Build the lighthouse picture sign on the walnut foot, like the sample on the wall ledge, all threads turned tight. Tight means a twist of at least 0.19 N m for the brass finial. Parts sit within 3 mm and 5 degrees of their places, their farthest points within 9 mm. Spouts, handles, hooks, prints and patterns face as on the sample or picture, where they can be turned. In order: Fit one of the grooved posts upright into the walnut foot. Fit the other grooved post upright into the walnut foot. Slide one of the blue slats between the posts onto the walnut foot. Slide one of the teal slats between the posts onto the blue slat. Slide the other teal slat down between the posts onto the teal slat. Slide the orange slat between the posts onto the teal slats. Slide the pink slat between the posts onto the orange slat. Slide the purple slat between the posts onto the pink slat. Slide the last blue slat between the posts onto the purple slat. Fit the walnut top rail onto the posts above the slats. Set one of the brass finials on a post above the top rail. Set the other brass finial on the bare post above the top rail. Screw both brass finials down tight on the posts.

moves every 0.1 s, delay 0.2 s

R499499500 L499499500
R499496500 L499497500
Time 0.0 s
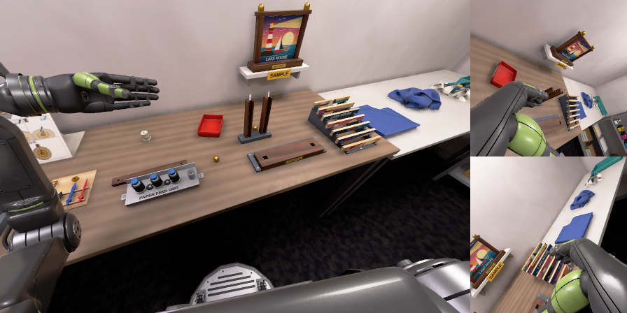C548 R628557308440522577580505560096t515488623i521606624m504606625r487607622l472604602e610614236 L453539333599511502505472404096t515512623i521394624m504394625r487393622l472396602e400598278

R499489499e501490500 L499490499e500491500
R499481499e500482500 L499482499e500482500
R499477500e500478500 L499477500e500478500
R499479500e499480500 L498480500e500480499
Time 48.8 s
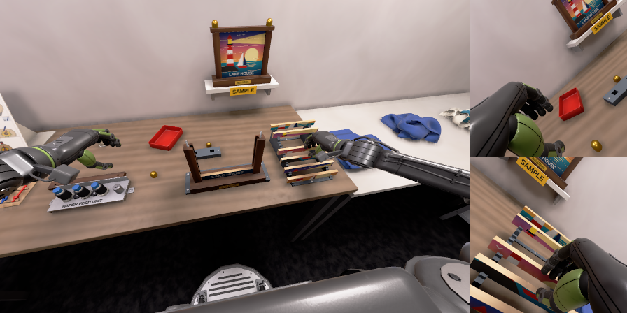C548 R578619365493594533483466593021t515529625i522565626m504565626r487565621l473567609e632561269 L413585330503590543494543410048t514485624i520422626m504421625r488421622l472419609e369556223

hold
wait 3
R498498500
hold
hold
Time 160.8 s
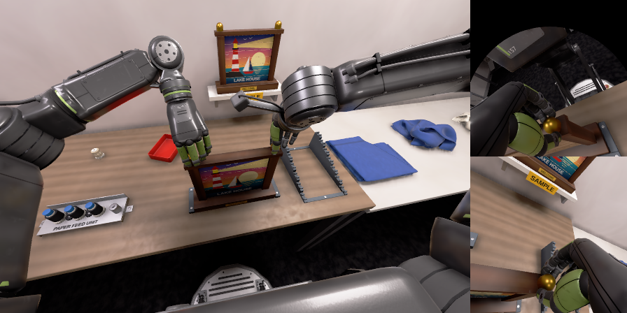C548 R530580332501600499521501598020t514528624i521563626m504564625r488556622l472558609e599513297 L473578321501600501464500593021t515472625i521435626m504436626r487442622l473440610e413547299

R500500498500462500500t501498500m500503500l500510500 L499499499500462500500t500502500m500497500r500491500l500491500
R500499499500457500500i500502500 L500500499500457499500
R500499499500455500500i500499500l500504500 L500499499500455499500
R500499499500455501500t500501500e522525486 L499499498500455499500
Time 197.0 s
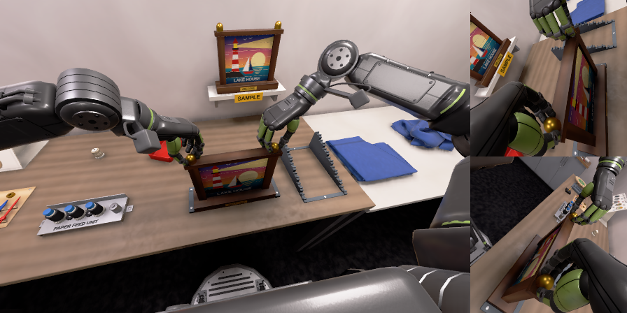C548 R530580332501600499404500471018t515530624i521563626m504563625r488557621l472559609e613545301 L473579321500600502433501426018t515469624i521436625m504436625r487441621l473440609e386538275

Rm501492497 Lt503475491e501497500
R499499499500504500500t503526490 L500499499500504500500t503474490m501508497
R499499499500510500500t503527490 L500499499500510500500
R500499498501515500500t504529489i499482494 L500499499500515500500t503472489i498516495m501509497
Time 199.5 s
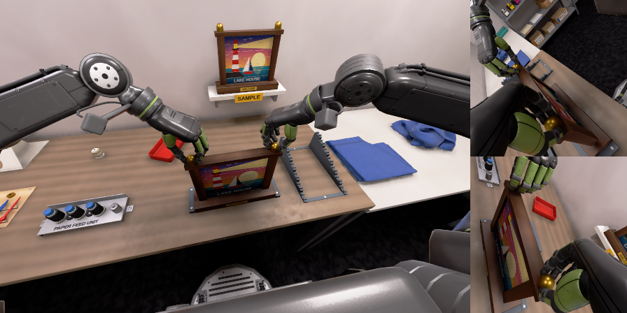C548 R530580332500600499416501554017t512531624i522562626m504564625r488557621l472558609e621541291 L473579321500600502400500504016t520468624i521435625m504438625r487441621l473440609e390546282

Rt500496500i500504500m500504500r500505500l500505500 L500499498t499504500i500496500m500496500r500495500l500495500
Rt501493499i499508499m500507499r500510500l500509500 Lt498506500i500494499m500494500r500490500l500491500
R500499499t503495500r500511500l500510500 Lt495506500i500497500m500494500l500491500
Rt503498500i499504499m501501500l500508500 Lt496503500i500501500m500497500
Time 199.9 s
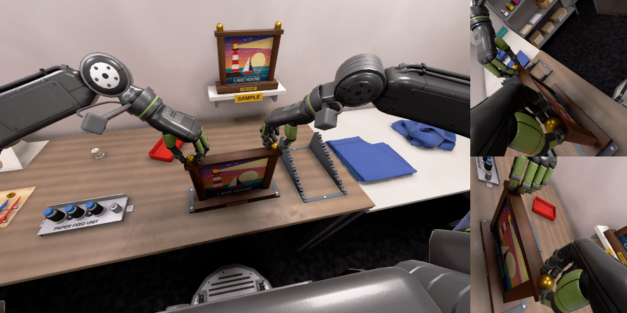C548 R530580332500600499416501555023t511528624i522565626m503566626r488559621l472560609e621541291 L473579321500600502400500504022t521471624i521433626m503436625r487439621l473438609e390546282

Ri499500500 Lt497501500i500502500
Lt498499500
Rt501501500m500499500
Ri500499500
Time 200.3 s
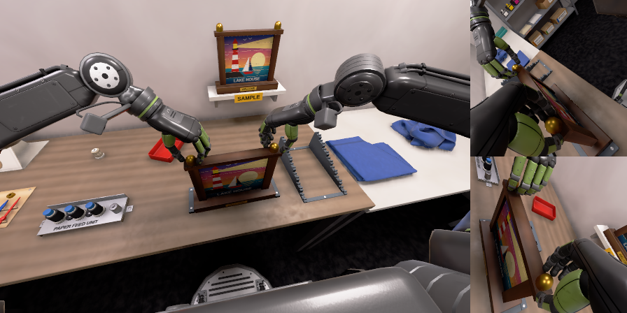C548 R530580332500600499416501555032t514524624i521570625m504570625r487569621l472571609e620541291 L473579321500600502400500505030t517476624i521431626m503431625r487431621l473429609e390546282

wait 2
R499499499500494500500 L500499499500494500500
R499499499500487500500 L500500498500486500500
R500499499500479500500 L499499498500478499500
R500499499500471500500 L499499498500471499500
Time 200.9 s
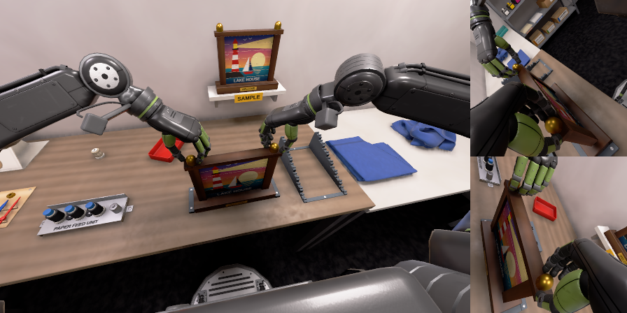C548 R530580332500600499414501552030t515525624i521569625m504569625r487569621l472571609e620541291 L473579321500600502400500501029t515475624i521431625m503431625r487431621l473429609e389546282

R500499499500468500500 L500499498500468500500
R499499499500469500500t500504500i500495500m500495500r500496500l500495500e489501514 L500499499500469500500t500495500i500505500m501505500r500505500l500505500e496484490
R500499499500475500500 L500499499500475499500
R500499499501482500500t500504500i500495500m500495500r500496500l501495500 L500499498500483499500t500495500i500505500m500505500r500505500l500505500
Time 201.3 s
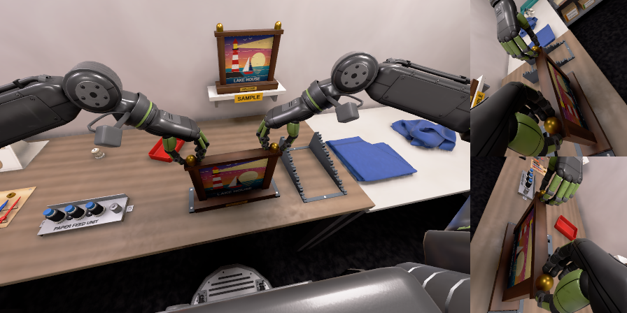C548 R530580332500600499401501515030t515525624i521569625m504569625r487569621l472571609e618543294 L473579321499600501408500462029t515475624i521431625m503431625r487431621l473429609e386543277

R500499499501491500500t500499500i500494500m500495500r500496500l501495500 L500499498500491500500t500501500i500501500m500505500r500505500l500506500
R500499499500497500500i500499500m500495500r500496500l500495500 Lt500501500m500505500r500505500l500506500
Rt500501500i500498500m500499500r500493500l500495500 Lt501493498i500505498m500501499r500504500
Rt501514497i500492497m500497498 Lt502480495i499511497m500503498
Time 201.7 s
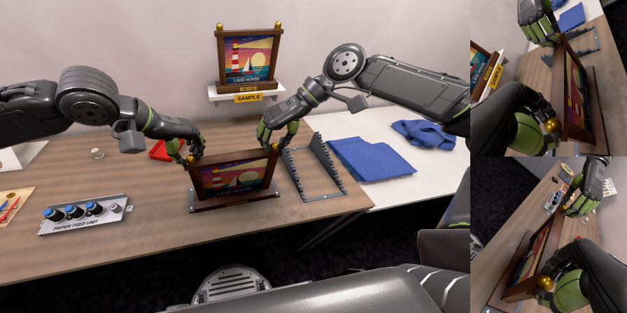C548 R530580332500600499401500487022t515527624i521564626m504564626r488565621l473565609e615543298 L473579321500600502422501438022t515472625i521435626m504436625r487437621l472435610e385538274

Rt502525492i499486495m500494497 Lt502476492i499514496m500505497
R500499499500501500500t503527490i499484494m500492496 L500499499500501500500m500506497r500501500
R499499499500507500500t503527490i499483494m500491496r500498500l500498500 L500499499500506500500t502478492i500515495m501508497r500502500l500501500
R499499499500513500500t503527490 L500499499500512500500t503478492
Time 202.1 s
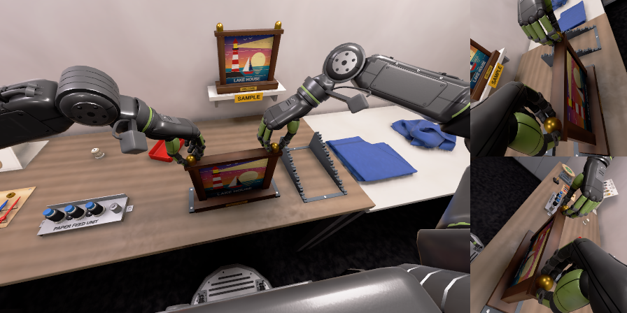C548 R530580332500600499401500486019t515529624i521563626m504563625r488558621l473560609e615544298 L473579321500600502422501438018t515470624i521435626m504437625r487441621l472440609e385538274

R499499498501516500500t504529489i499482494 L500499499500517500500t502476491i499516495r500501500
R499499499501518500500t506531487i499482493m501490496 L500499499500519500500t502473489i499518494m500508497
R500499500500519500500 L501499498500519500500t501470487i499520493m500508497
R500499500500519500500e505494492 L501499498500519500500t499471488e503506506
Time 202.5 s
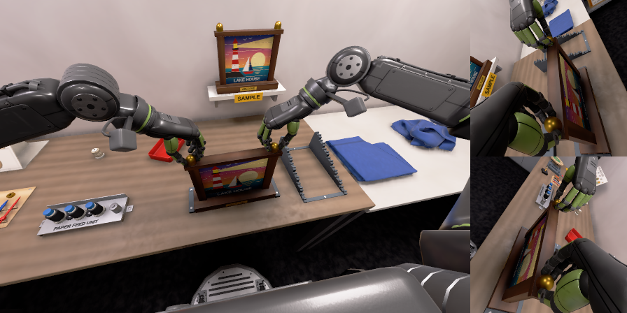C548 R530580332500600499400500502018t512530624i521562625m503562625r488556621l473558609e617543296 L473579321500600501413500451017t517469624i522435626m504438625r487443621l472441609e385541275

R500499500500520500500 L501499498500519500500
R500498500501519500500t512530488i498484494 L501498498500519500500t497472488
R500498500501518500500 L501498498500518500500
R500498500500516500500t515530488m501488495 L501498498500516500500t494472488i498521492
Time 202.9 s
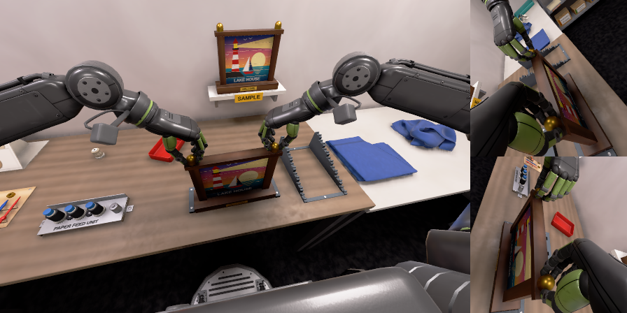C548 R530580332500600498405501530017t508531623i522561625m504564625r488556621l473558609e620542292 L473579321500600502403500477015t520468624i522435626m503439625r487443621l472441609e387544278

R500498500500513500500 L501499498500512500500
R500498500501509500500t516531487 L501498498500509500500
R501498500501505500500 Lt491472488
Rt518531487
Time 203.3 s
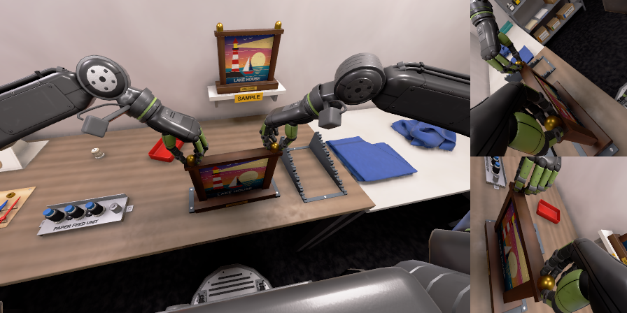C548 R530580332500600499414501551017t508530623i522560625m504564626r488556621l473558609e621541291 L473579321500600502400500499015t522467624i523435626m503440624r487443621l472441609e389546281

hold
L501499497500501500500t490473488
hold
Rt518531486 Lt489473488
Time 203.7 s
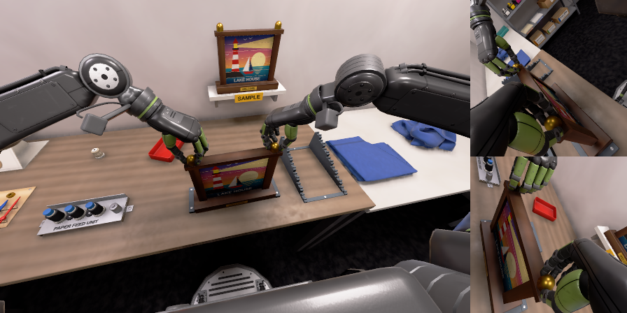C548 R530580332500600499416500554017t509530623i522560625m504564626r488556621l473558609e621541290 L473579321500600502400500503015t522467624i523435626m503440624r487443621l472441609e390547282

L501498498
Rt514524491i498488495m500490496 Lt495480493i498516495m501505498
Rt494505499i500496499m500497499 Lt497493498i499506498m501502499
R503498500500501499500t486479507i501505501m500504501r500501500l500501500 Lt500502500i500499500m500499500r500499500l500499500
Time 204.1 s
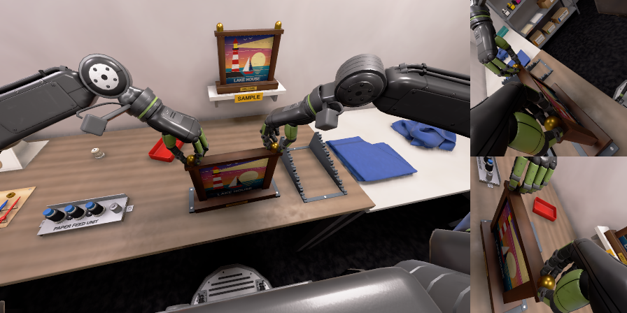C548 R530580332500600499416500554013t521534623i522560625m504564626r488556621l473558609e621541290 L473579321500600502400500503015t521467624i523435626m503439625r487443621l472441609e390547282

Rt486476507i501507501m500507501r500504500l500504500 Lt500504500i500498500m500498500r500496500l500496500
Rt487475506i501508501m500508501r500506500l500506500 Lt500506500i500497500m500496500r500494500l500494500
Rt486472506i500507500r500511500l499511500 Lt497507501i499498499m501494500r500489500l500489500
Rt484471506i499505500r500510500l500509500 Lt495505501m501495500
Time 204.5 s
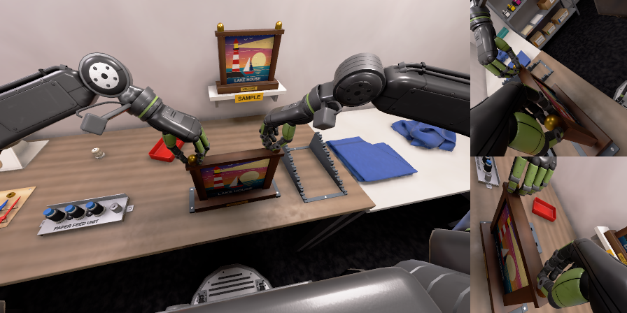C548 R529580332500600499416500555001t526546618i522561625m504564625r488557621l473560609e621540291 L474579321501600502400501504019t521468623i523431626m502437625r487441621l472439609e390547282

Rt483472504 L501501499i498501499m502496500
Rt497495501 Lt497501500i499502500m501499500
R499499499t504506500l500501500 Lt498500500m501501500
Rt506510500
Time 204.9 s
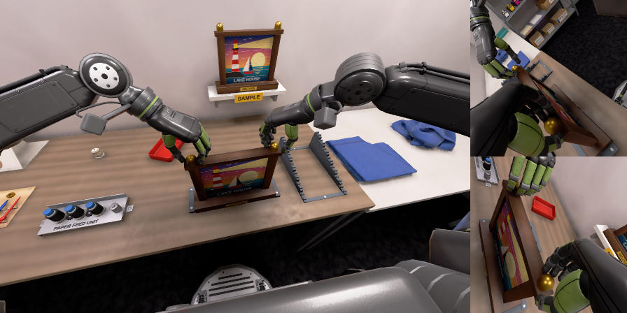C548 R530580332500600499417501555037t510517625i521568625m504569626r487569621l473570609e620540291 L473579321500600502400500504030t517475624i521429625m503430625r487431621l472429609e389547282

Lm500501500
hold
R500499499500499500500
R500499499500495500500 L500499499500495500500
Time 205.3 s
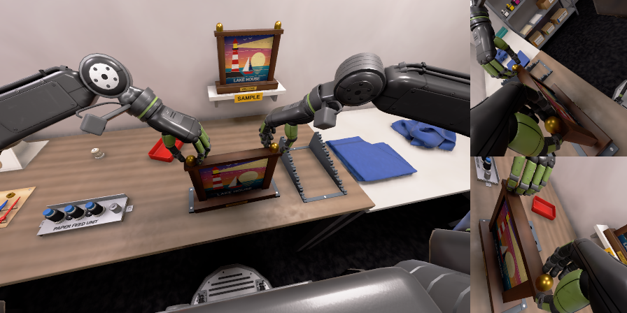C548 R530580332500600499417501555030t514523625i521568625m504569626r487569621l473571609e620540291 L473579321500600502400500504029t515475624i521431626m504431625r487430621l472429609e390547282

R500499499500489500500 L500499498500489500500e495493493
R500500499500481500500 L499499498500481500500
R500500498500475500500 L499498498500475500500
R499499498500473500500 L500498498500473500500
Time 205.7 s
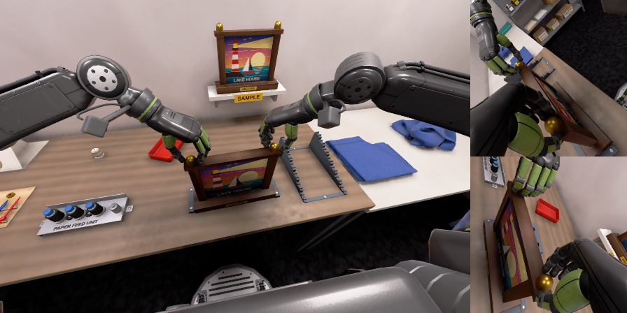C548 R530580332500600499412501548030t514524624i521568625m504569626r487569621l473571609e620541291 L473579321500600501400500496029t515475624i521431626m504431625r487430621l472429609e388545281

R499499499500474500500t501505500i500496501m500494500r500496500l500495500e492501511 L500499498500474499500t500495500i500506500m500505500r500505500l500505500
R500499500500479500500 L500499499500479499500
R500499499500485500500t500505500i500495500m500494500r500496500l500495500 L500499499500485500500t500495500i500506500m500505500r500505500l500505500
R500499499501492500500t500500499i500493500m500494500r500496500l500495500 L499499499500492500500t499500500i500501499m500505500r500505500l500506500
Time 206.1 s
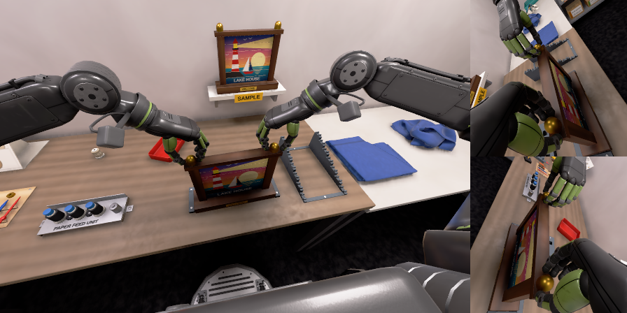C548 R530580332500600499401501511028t515525624i521568625m504568626r487569621l472570609e618543295 L473579321500600501409500459027t515474624i521432626m504432625r487431621l472429609e385541276

R500499499i500493499m500499499r500496500 Lm500505500r500505500l500506500
Rt501512497i499493498m500496498r500492500l500494500 L499500498t501494498i500506498m500501499r500506500l500506500
Rt502525492i499488495m500494496 Lt502482495i499513497m500503498
Rt504534487i499483493m501491496r500496500 Lt503472490i499518495m500506497
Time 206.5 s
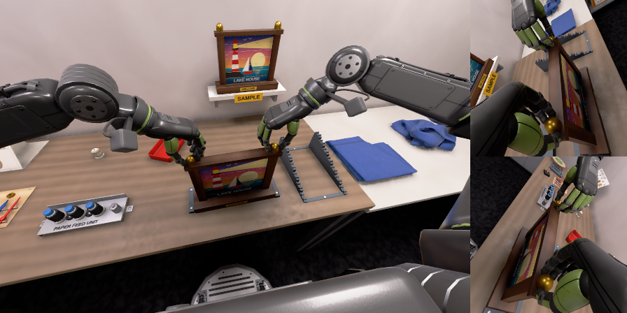C548 R530580332500600499400500497021t515527624i521563626m504563626r488563621l472563609e617543297 L473579321500600501416501446021t515472625i521434626m504437626r487438622l472437610e385539275

R500499499500501500500t502525491i499486495m501493497 L500499499500501500500t503475491m500507497
R499499499500506500500t502521493i499487496 L500499499500506500500t503475490r500501500
R499499499500511500500 L500499499500511500500t503473490i499519494m501507497
R499499499500514500500t503523492i499486495 L500499499501514500500t503473489i499519493
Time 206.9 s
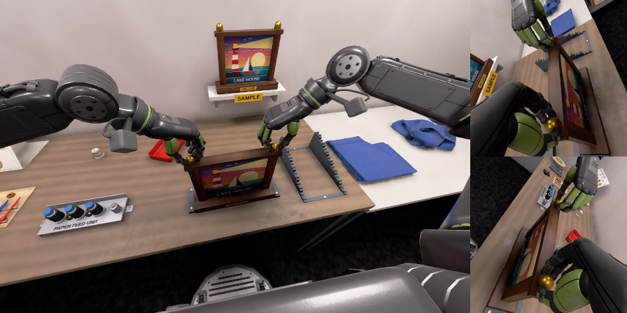C548 R530580332500600499400500497018t515530624i522563626m504563625r487557621l472559609e617543296 L473579321500600501416501446018t515469624i521436626m504438625r487442622l472441610e385540275

R499499499500515500500t504527490i499485494m500491497 L500499499501516500500t503470488i499521493m501508497
R499499499500516500500t506530488i499483493m500490496 L500499498500516500500t501470487i499521492e504504506
R499498499501517500500t508530488m500489496 L501499498500516500500i499522492
R499498500501517500500i498484494e503494494 L501499498500517500500t498471488
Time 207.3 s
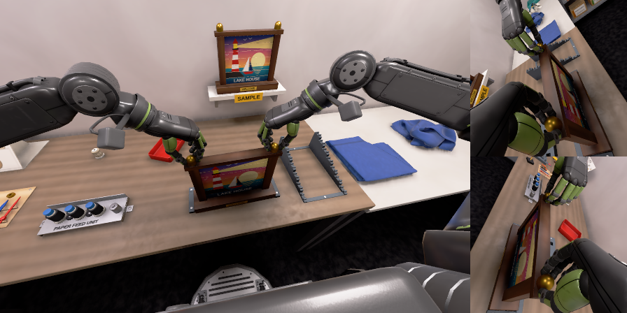C548 R530580332501600499401501516018t512530624i522562625m504564625r487557621l472559609e619543294 L473579321500600502407501464017t518469624i521435626m504438625r487443622l472441610e385542276

R499498500500516500500t511530488 L500499498500517501500
R499498500500515500500 L501499498500515501500
R499498500501514500500t514530488 L501499498500513500500t495472488
R500498500501511500500 L500499497500511500500
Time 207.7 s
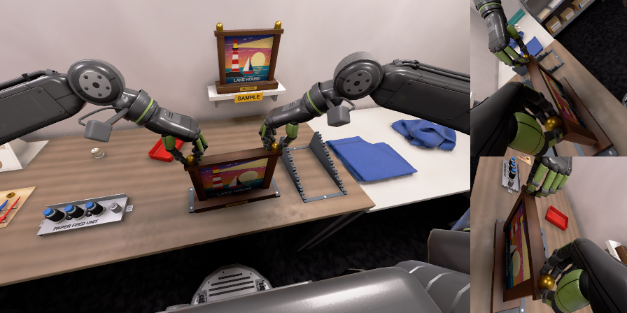C548 R530580332501600498408501540016t509531623i523561625m503564626r487557621l472559609e620541291 L473579321500600502401500487015t520468624i523436626m503439625r487443622l472441610e387544279

R500498500501508500500 L500499497500508500500
Rt516531487m501488495 L500499497500505500500t492472488
R500498501500502500500
hold
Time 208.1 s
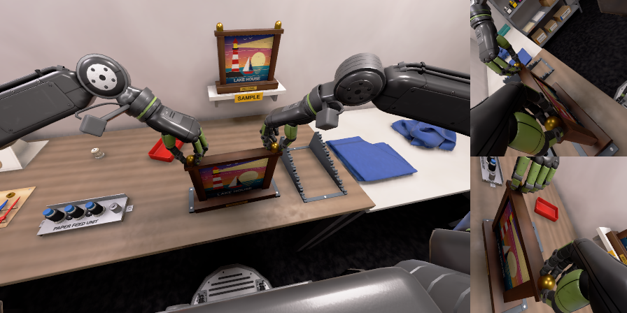C548 R530580332501600499415501553016t509531623i523560625m503564626r487557621l472559609e620540291 L473579321500600502400500502015t522467624i523436626m503439625r487443622l472441610e389546281

Rt517531487 Lt490473488
hold
hold
Rt514524492i498489496m501490496 L501499498t495480492i497515494m501506497
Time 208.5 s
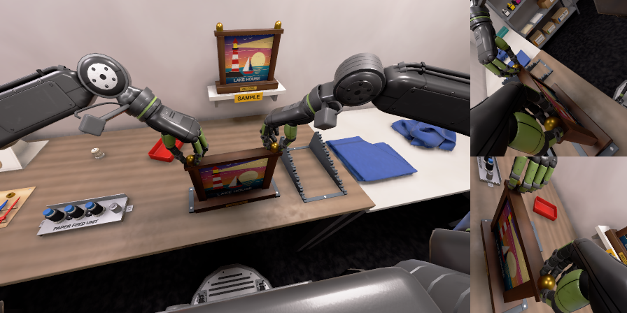C548 R530580332501600499416501554016t509531623i523560625m503564626r487557621l472559609e620540291 L473579321500600502400500504015t520467624i523437626m503438625r487443622l472441610e389546282

Rt495505499i499497499m500496499 Lt500493498i499503499m501504499
Rt485482505i501504501m500503500r500501500l500501500 Lt507502501i501492502m500504499r500499500l500499500
R504499499t485479505i502507501m500505500r500504500l500504500 Lt507505501i502491502m500502499r500496500l500496500
Rt488478504i502508500m500507500r500506500l500506500 Lt504507500i501490501m500500498r500494500l500494500
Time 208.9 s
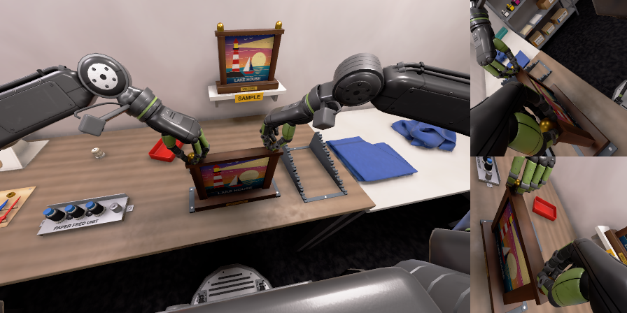C548 R530580332500600499416501555000t526548619i522557624m503563626r487557621l472559609e621540291 L473579320500600502400500504013t513466623i522443624m503433627r487443622l472441610e390546282

Rt489480503i500507501m500505500r500511500l500509500 Lt499508500i499493500m501498498r500489500l499489500
Rt495488501i498505501l500509500 Lt497505501m501497499l500491500
R499499499t501497501m501500500 Lt496503501i498499500m501498500
Rt503503500 L498499499500500500500
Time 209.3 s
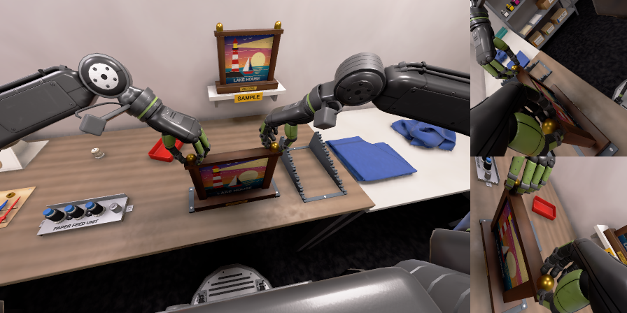C548 R530580332500600499416501555027t513525624i523565625m503570626r487564621l472565609e620540291 L473579320500600502400500504025t520472624i523432626m503433625r487437622l472434610e389546282

Rt504505500 Lt498500500
Ri500501500m500499500
hold
hold
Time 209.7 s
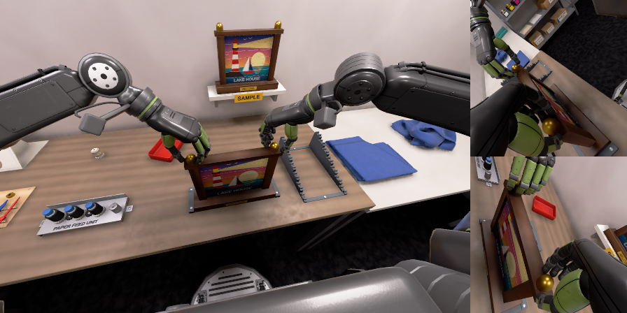C548 R530580332501600499416501555031t514523624i521568626m504570626r487569621l473571609e620540291 L473579321500600502400500504030t516475625i521431626m504431625r487431622l472428610e390546282

Rt500493500i500508500m500507500r500508500l500507500 Lt500507500i500493500m500493501r500492500l500493500
hold
Rr500506500l500506500 Lm500494500
Lt500503500
hold
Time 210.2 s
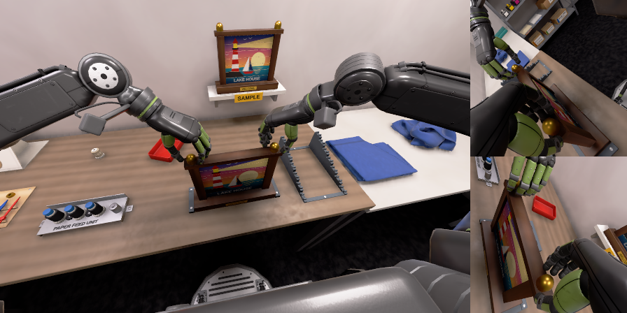C548 R530580332501600499416501555039t515520624i521575626m504574626r487575621l472577609e620540291 L473579321500600502400500504039t515480625i521426626m504426626r487425622l472423610e389546282

hold
R500494498 L500494498
R499484498 L500486498e502490500
R500477498 L499480499
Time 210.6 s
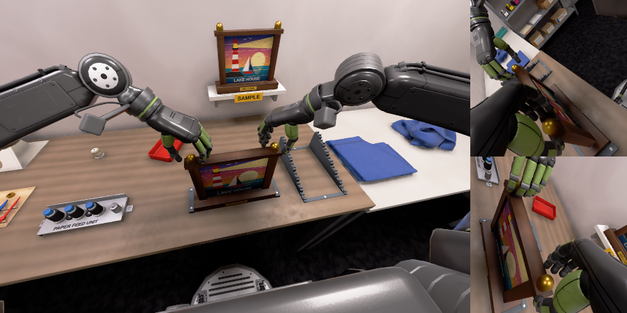C548 R530580332501600499416501555044t515518624i521577626m504576626r487577621l472579609e620540291 L473579320500600501400500504044t515483625i521424626m504423625r487423622l472422610e389546282

R503475497 L498477498
R512479496 L495477496
R525485494 L490480493
R537492492 L482486487
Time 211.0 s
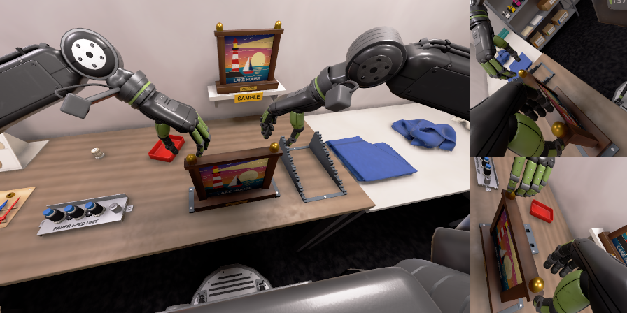C548 R531571331501600499416501555044t515518624i521577626m504576626r487577621l472579609e620538290 L473570320500600502400500504044t515483625i521424626m504423625r487423622l472422610e390542282

R546497490 L472492480
R548498490500501500500 L464497477e477505470
R545499490 L461499475e477506466
R537499492 L461499476499501501500e479507466
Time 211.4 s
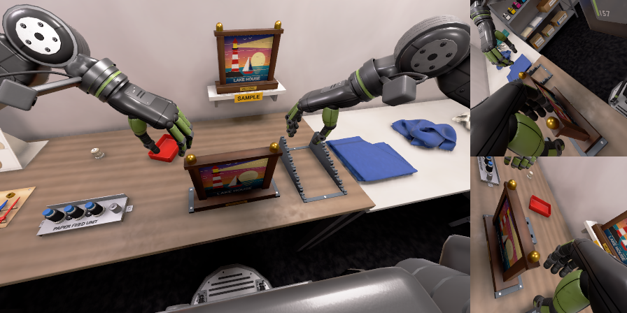C548 R549568328500600499416501555044t515518624i521577626m504576626r487577621l472579609e627544279 L463565314500600502400500504044t515483625i521424626m504423625r487423622l472422610e385541275

R526499495 L466499478e484506470
R515499498 L473500483
L481500488
R500499499 L489499493
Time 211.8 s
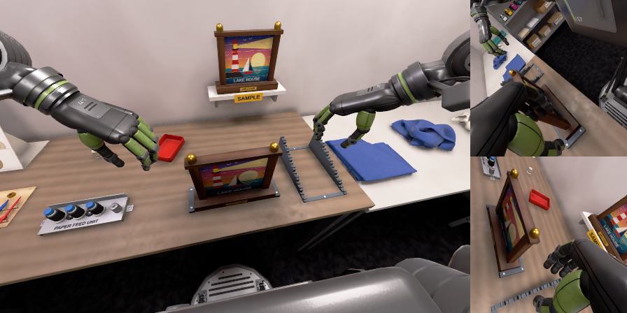C548 R563568326500600499417500556044t515518624i521577626m504576626r487577621l472579609e633551268 L447565304499600501400499505044t515483625i521424626m504423625r487423622l472422610e376544261

L495499497
hold
hold
hold
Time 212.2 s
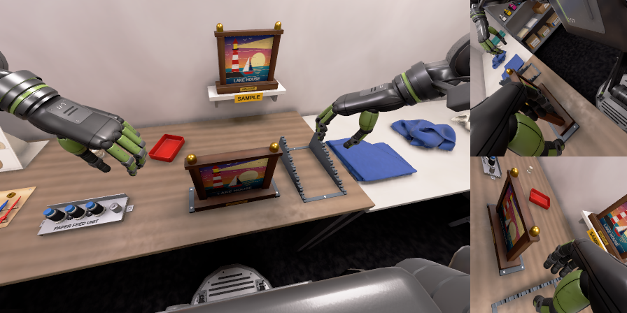C548 R564568326500600499417501555044t515518624i521577626m504576626r487577621l472579609e633551267 L443566302499600501400499505044t515483625i521424626m504423625r487423622l472422610e374546256

hold
hold
hold
hold
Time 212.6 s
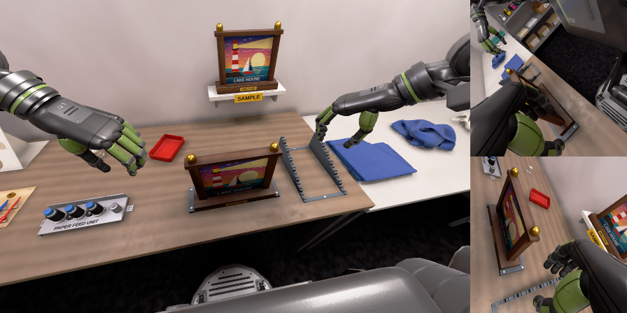C548 R564568326500600499417501555044t515518624i521577626m504576626r487577621l472579609e633551267 L443566302499600501400499505044t515483625i521424626m504423625r487423622l472422610e374546256

hold
hold
hold
hold
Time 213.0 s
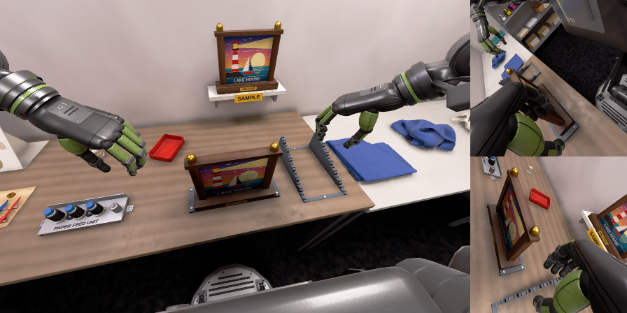C548 R564568326500600499417501555044t515518624i521577626m504576626r487577621l472579609e633551267 L443566302499600501400499505044t515483625i521424626m504423625r487423622l472422610e374546256

done
